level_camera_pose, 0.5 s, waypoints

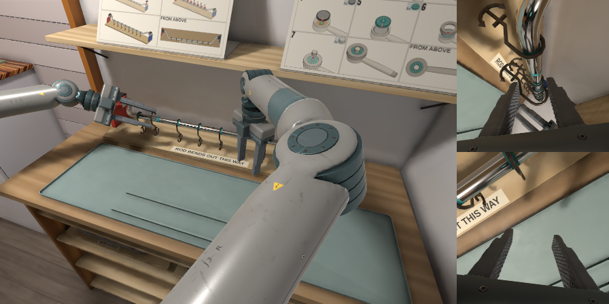R 80 500 566, 0 100 0, 55 0 -83, 64. L -260 456 745, 91 39 13, 20 -70 69, 45. Base. Camera 599, 2 63 78, 100 -3 0
R520625392500600500555500417064 L435614436591539513520430569045 B500500500

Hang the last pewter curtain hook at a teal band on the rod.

R520625392500600501555501417064 L437619443591539513520430569035 B500499500
